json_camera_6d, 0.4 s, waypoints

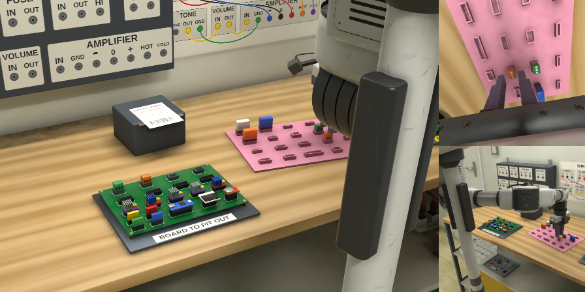R 233 -46 1331, -1 88 47, -31 -45 84, 23. Base. Camera 628, 2 -88 -47
{"arm": {"position": [0.233, -0.046, 1.331], "rotation": [-0.950, 0.136, -0.282, -0.313, -0.447, 0.838], "gripper": 0.023}, "base": [0.000, 0.000, 0.000]}

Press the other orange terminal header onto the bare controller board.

{"arm": {"position": [0.232, -0.030, 1.340], "rotation": [-0.947, 0.140, -0.289, -0.321, -0.447, 0.835], "gripper": 0.023}, "base": [0.000, 0.000, 0.000]}
